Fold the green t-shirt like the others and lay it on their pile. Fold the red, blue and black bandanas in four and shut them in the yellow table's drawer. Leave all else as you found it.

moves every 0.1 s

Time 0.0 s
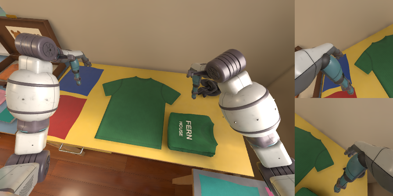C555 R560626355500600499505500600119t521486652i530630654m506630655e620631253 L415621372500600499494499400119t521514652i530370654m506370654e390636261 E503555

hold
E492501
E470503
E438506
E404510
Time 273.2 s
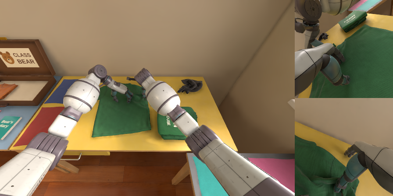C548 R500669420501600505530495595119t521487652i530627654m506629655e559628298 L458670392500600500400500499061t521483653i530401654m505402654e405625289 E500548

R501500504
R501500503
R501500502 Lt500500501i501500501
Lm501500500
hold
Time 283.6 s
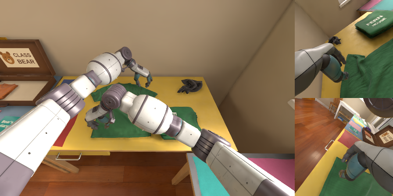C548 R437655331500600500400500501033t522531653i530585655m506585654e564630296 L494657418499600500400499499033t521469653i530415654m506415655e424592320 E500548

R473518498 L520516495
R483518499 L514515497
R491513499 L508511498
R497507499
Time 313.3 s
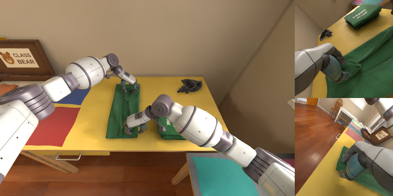C548 R484665329489599500401489500033t522531653i530584655m506585655e610631274 L467665409488599500401488499032t521468653i530415655m506415654e400586315 E500548

R483505501500500503500 L479506499
R478502500 L474502500
R477501499 L474502500
R477500500 L475501500
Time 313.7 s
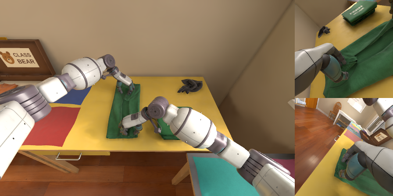C548 R477666329486599500401486500033t522531653i530584655m506585655e605633275 L459666409486599500401486500032t521468653i530415655m506415654e397586313 E500548

R478500500 L474500500
R479500500 L473499500e489495496
R481500500 L474500500
R485499500500502500500 L474499501
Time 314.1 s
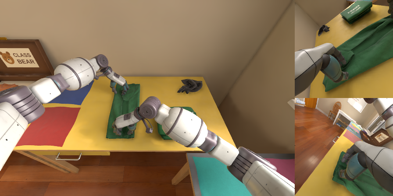C548 R468666329486599500401486500033t522531653i530584654m506585655e598635278 L448666409486599500401486500032t521468653i530415655m506415654e392585311 E500548

R490499500500505499500 L476500500500499499500
R496496504500510498500 L478497501500496498500
R499491508499515497500 L480494502500494496500
R502486513499517496500 L482491504500494496500
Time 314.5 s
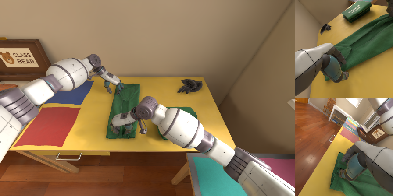C548 R466665330489599500401489512033t522531653i530584654m506585655e595636278 L439665409489599499401489495032t521468653i530415655m506415654e388585308 E500548

R504483516499516496500 L485490504501495496500
R506481518499515496500 L488490505501495496500
R508482517499513496500 L489490505500496496500
R508482517500511497500 L492489505500496497500
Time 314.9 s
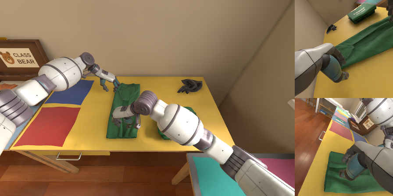C548 R468658337495600500406495533033t522531653i530584655m506585655e592636280 L434661411495600499401495488032t521468653i530415655m506415654e385585306 E500548

R509482517500510497500 L494489504500497497500
R510483516500510497500 L495489504500497498500e494494499
R510484515500509497500 L495490504500497498500e495494499
R509488512500507498500 L497492503
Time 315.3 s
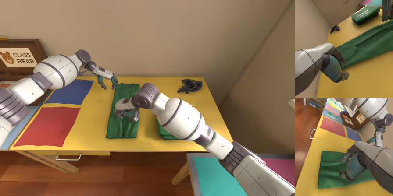C548 R472651343499600500411499546033t522531653i530584654m506585655e591634283 L431657412498600499401498484032t521468653i530415655m506415654e383582306 E500548

R506491508500505499500 L499494502501498498500
R504497503 L500498501500499499500
hold
hold
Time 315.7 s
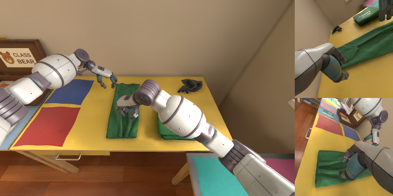C548 R474648346500600500413500550033t522531653i530584655m506585655e592633284 L431655413500600500402500482032t521468653i530415655m506415654e383582305 E500548

hold
hold
R506495519500504500500 L500494506500494500500
R513490539500509500500 L500488512500487500500
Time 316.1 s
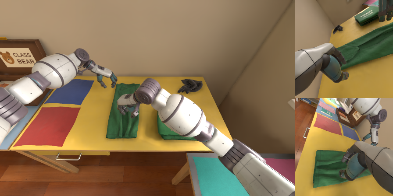C548 R476647350500600500415500553033t522531653i530584655m506585655e591633285 L431654415500600499403500477032t521468653i530415655m506415654e382582306 E500548

R517488551500511500500 L500485516500484500500
R515492550500511500500 L500489515500483500500
R513495550500511500500e494487517 L500492514501483500500
R512495551500512500500 L500492514501483500500
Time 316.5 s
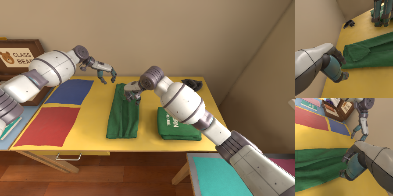C548 R481644371500600499424500565033t522531653i530584655m506585655e589628292 L431649421500600500411500455032t521468653i530415655m506415654e380580305 E500548

R510496552501512500500 L500494513500483500500
R507498552501512500500 L500496513500483500500e495493499
R504500553501511499500 L501499512501483500500
R501501553501510500500 L501499512501484500500
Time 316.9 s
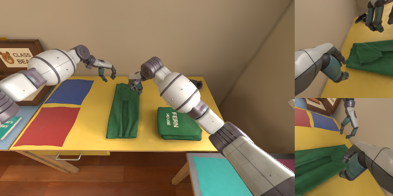C548 R484644392500600499435501576033t522531653i530584655m506585655e583623299 L431648426500600500424500435032t521468653i530415655m506415654e379577305 E500548

R499503553501510500500 L505503510500485500500
R499506552501509500500 L507504510500486500500
R498508552501508500500 L510506510501487500500
R499510552502508499500 L511507510501487500500
